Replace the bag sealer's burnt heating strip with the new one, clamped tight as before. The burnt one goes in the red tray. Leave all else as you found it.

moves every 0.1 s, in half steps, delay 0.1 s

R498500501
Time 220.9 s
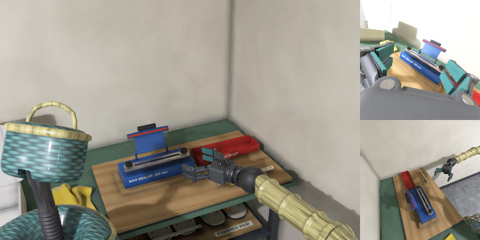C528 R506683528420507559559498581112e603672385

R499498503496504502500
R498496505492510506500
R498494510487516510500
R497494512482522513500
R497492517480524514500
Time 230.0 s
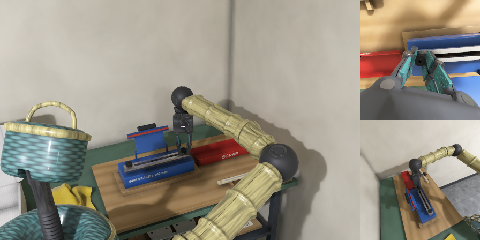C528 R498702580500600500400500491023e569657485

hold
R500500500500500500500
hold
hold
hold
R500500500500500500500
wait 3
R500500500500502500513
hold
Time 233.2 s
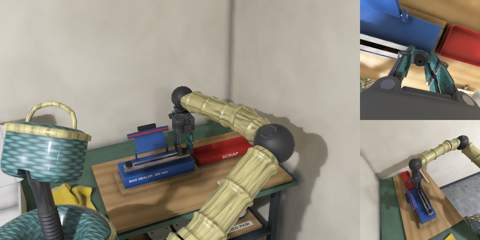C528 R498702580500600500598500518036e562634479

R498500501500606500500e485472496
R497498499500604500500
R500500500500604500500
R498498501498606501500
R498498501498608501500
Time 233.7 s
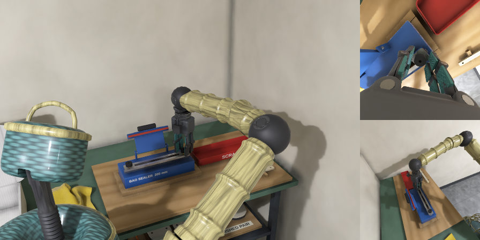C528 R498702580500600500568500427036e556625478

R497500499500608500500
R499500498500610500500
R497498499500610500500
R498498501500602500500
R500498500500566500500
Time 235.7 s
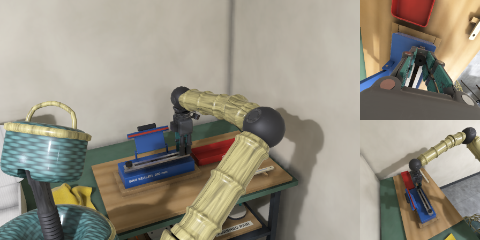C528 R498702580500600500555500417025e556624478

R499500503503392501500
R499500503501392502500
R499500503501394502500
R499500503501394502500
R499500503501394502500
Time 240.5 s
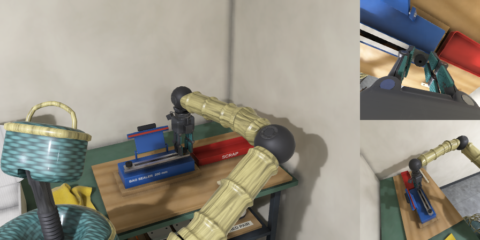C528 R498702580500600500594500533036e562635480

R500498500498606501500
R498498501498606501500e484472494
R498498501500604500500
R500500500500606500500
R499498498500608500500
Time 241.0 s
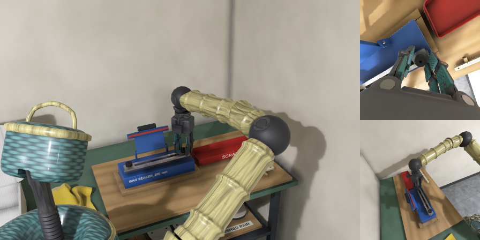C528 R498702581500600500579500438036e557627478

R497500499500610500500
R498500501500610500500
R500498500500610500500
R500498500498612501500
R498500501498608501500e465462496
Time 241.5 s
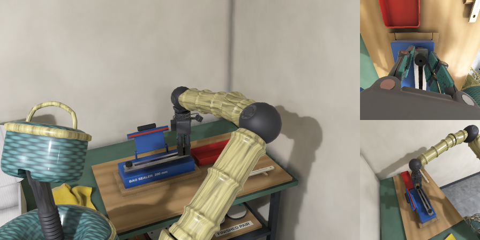C528 R498702580500600500487500401036e549615476

R498500501500574500500
R500500500500528500500
hold
hold
R498500501499500498500
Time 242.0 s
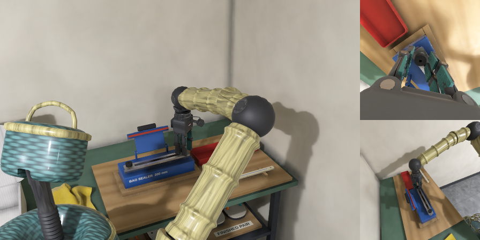C528 R498702581499600500455500410036e546612475

hold
R499498498500500500481
hold
hold
R498500501
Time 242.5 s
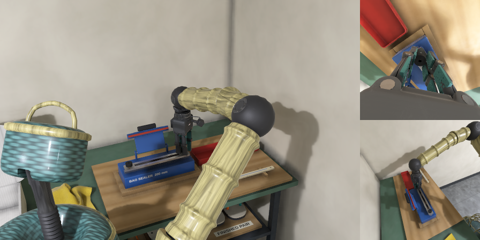C528 R498702580500600500455500411023e546612475

R496500502500482500500
R496500502500440500500
R498500501500404500500
R498500501501388502490
R498500501501388502500
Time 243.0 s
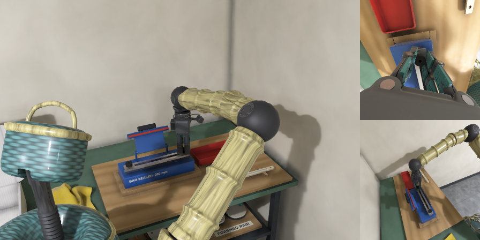C528 R498702580500600499514499401023e551618477

R498500501501388502500
R498500501501388502500
R498500501501388502500
R498500501501390502500
R498498501501394502500
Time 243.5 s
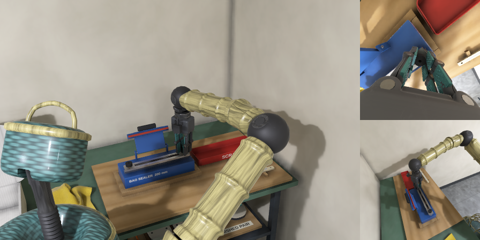C528 R498702580501600499592499461023e559629479

R498498501501392502500
R498498501501392502500
R498498501501394502500
R498498501501394502500e519540507
R498498501501394502500
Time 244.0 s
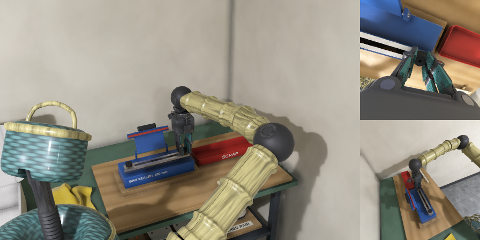C528 R498702580501600500583499556023e563638481

R498498501501392502500
R498498501501394502500
R498498501501394502500
R498498501501392502500
R498498501501394502500
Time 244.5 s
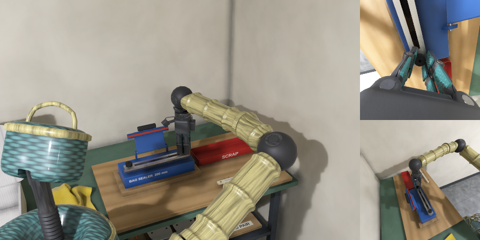C528 R498702580501600500496500600023e566646482

R498498501501396502500
R498498501501394502500
R498498501501394502500e508530507
R498498501501394502500
R498498501501394502500
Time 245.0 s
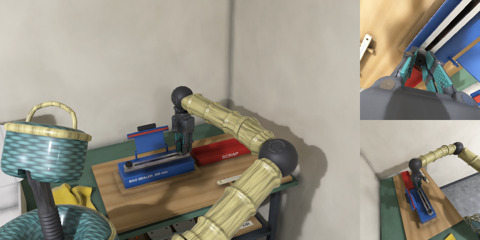C528 R498702580500600500414500552023e568652484

R500498500501396502500
R500498500503408501500
R500498500501446502500
R500498500500482500500
hold
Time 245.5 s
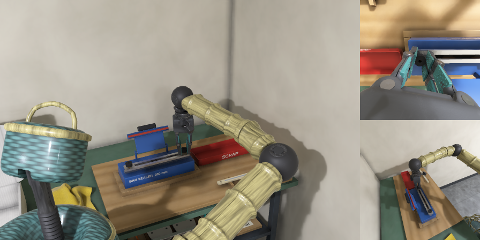C528 R498702580500600500400500490023e569656485

hold
R500498500500500500513
hold
hold
hold
R498502501500510500500
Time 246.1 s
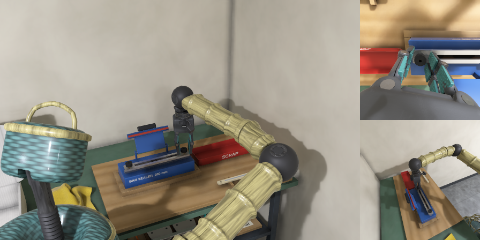C528 R498701580500600500400500490036e569656485

R498500501500546500500
R497500499500582500500e498488496
R497498499500600500500
R500498500500604500500
R500498500498606501500
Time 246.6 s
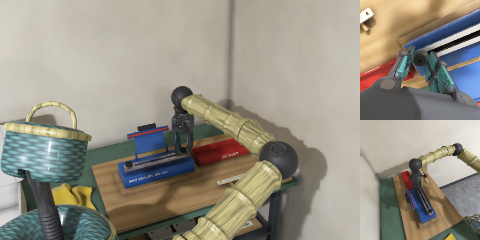C528 R498702581500600500414500550036e568652484

R499498498498606501500
R499500498500606500500e496480495
R500500500500606500500
R498498501500606500500
R498498501500606500500
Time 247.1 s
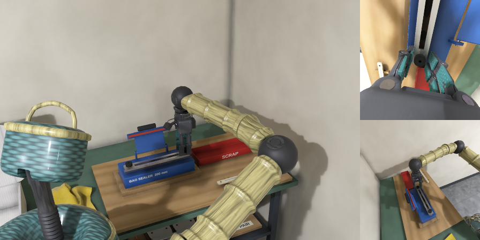C528 R498701581500600500495500600036e566645482

R497498499500606500500
R499498498498606501500
R500500500498606501500e492478493
R498500501500606500500
R498500501500606500500
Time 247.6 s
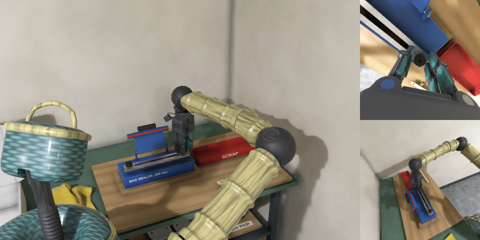C528 R498702580500600500582500558036e563638481

R500498500500604500500
R500498500500606500500
R500498500500606500500
R497498499498604501500
R497500499500606500500e480470496
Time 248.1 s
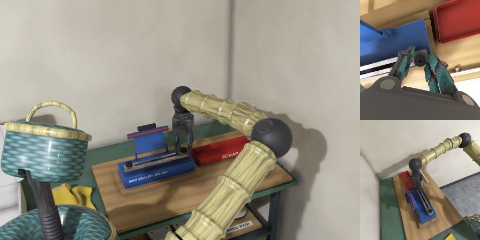C528 R498701580500600500593500463036e559628478

R500500500500606500500
R500498500500604500500
R498498501498606501500
R497498499498610501500
R498500501500610500500
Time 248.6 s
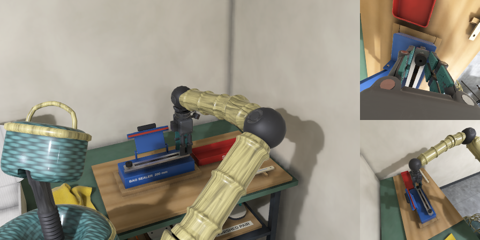C528 R498701580499600500518500402036e552618476

R499498498499606498500
R499498498499572498500
R500500500500530500500
hold
R500500500
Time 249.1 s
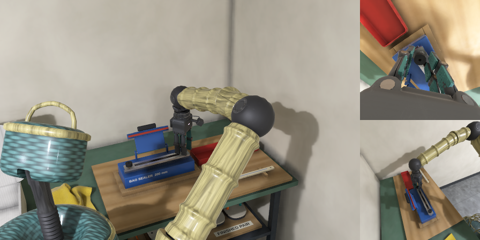C528 R498701580500600500455500411036e546612475

hold
hold
hold
R498500501
hold
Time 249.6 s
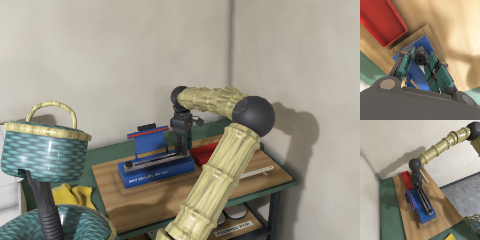C528 R498701580500600500456500410036e546612475

hold
hold
R500500500500500500481
hold
hold
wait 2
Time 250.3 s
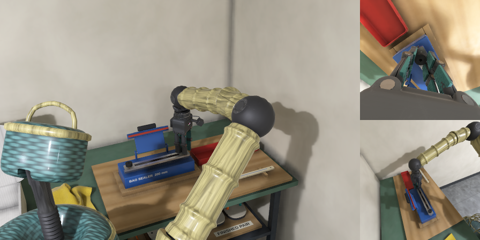C528 R498701581500600500456500410025e546612476

hold
R499498498500484500500
R499498498500440500500
R499498498500404500500
R499498498500390500500
R500498500500390500500
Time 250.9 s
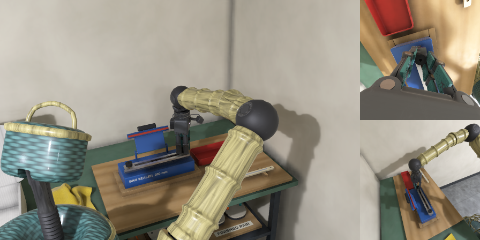C528 R498701580500600500505500400025e551619477

R500498500501392502500
R501498502503394501500
R501498502503394501500
R499498503503394501500
R499498503503394501500
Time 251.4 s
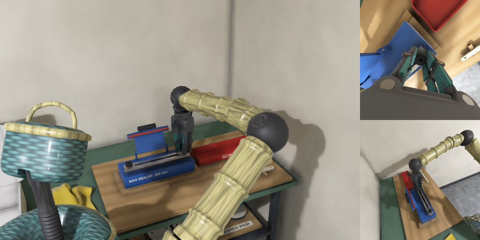C528 R498701580500600499587499451025e559629479

R500498504501394502500e522542510
R498498505501394502500
R497498503503394501500
R497498503503394501500
R497498503501396502500
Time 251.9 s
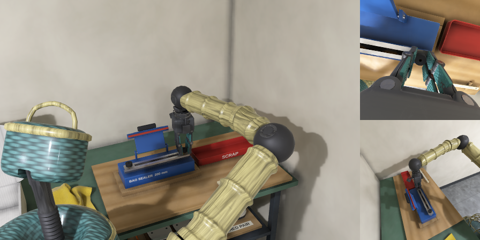C528 R498701580501600500588500547025e564638481

R495498504501394502500
R495498503501392502500
R495498503501394502500
R495498503501394502500
R494498501501394502500e510534508
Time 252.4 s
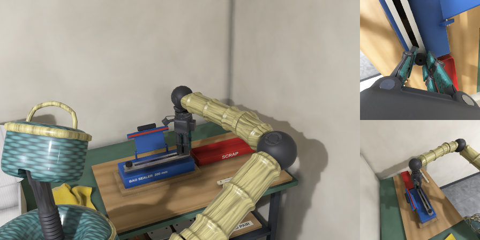C528 R499701580501600500509500600025e566645482

R494498501501394502500
R494498501501394502500
R494498501501394502500
R495498498501394502500
R495498498501394502500
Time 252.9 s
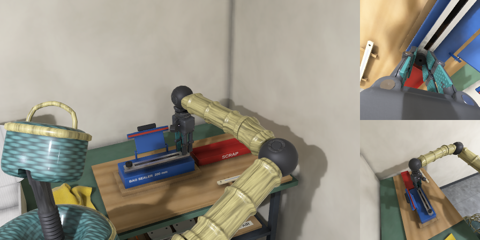C528 R498701581501600500421501562025e568652484

R495498498501396502500
R495500498501404502500
R497500497500440500500
R497500497498480501500
hold
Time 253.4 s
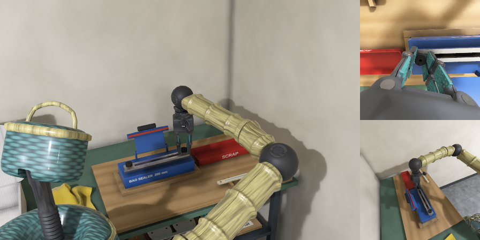C528 R498701581500600500400501491025e569656485

hold
R499498498500500500500
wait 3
R499498498500502500511
hold
hold
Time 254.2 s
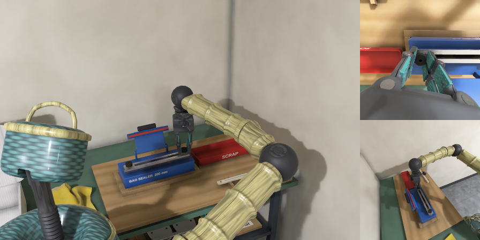C528 R498701581500600500400500491036e569656485

hold
R498502501498516501500
R497502499498554501500
R497500499500588500500
R497498499500602500500
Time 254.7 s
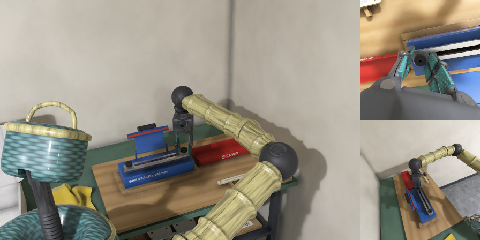C528 R498701581500600500404500527036e568653484

R497498499500604500500
R498498501500604500500e496482495
R500498500498606501500
R500500500498608501500
R500500500500606500500
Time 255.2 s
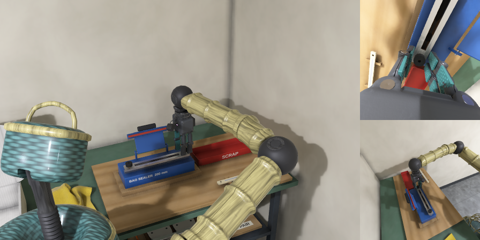C528 R498701581500600500470500595036e567647483

R497498499500606500500
R499498498500606500500
R498498501500606500500
R497498499500606500500e489476496
R498498501500606500500
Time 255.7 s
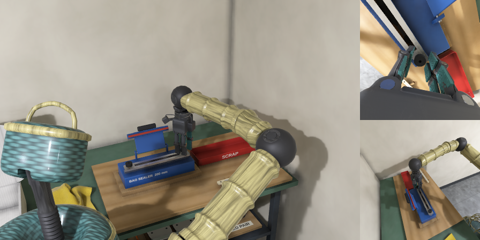C528 R498701580500600500564500577036e564640481

R500500500498606501500
R500500500498606501500
R500500500500606500500
R500498500500604500500
R497498499500606500500
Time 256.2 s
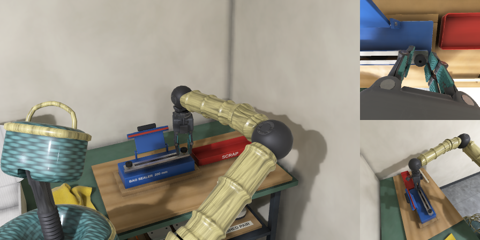C528 R498701580500600500599500488036e560631479

R497498499500606500500
R498498501500606500500e480468494
R500500500500608500500
R500500500500610500500
R497498499500610500500
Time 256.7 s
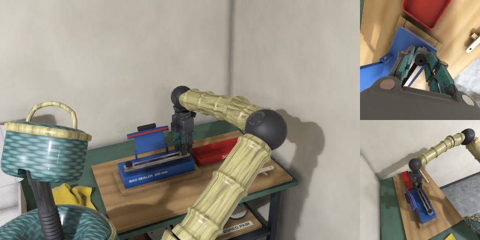C528 R498701581500600500542500409036e554621477

R497498499498610501500
R500500500498610501500
R501500502500600500500
R498498501499560498500
R498498501499520498500
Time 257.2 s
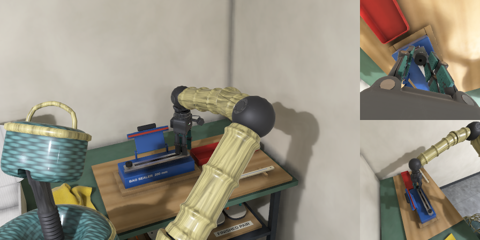C528 R498701580500600500457500410036e545611475

R500500500
hold
hold
R498500501500500500464
R500500500
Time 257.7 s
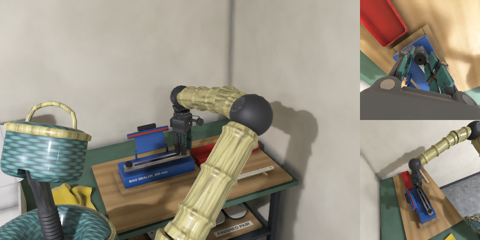C528 R498701581500600500455500411036e544611475

hold
hold
hold
R500498500500470500500
R500498500500426500500
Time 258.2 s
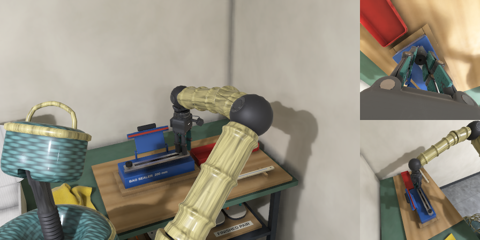C528 R498701580500600500463500407025e545612476

R500498500503398501500
R501498502503390501500
R501498502500388500500
R501498502502388499500
R500498504503388501500
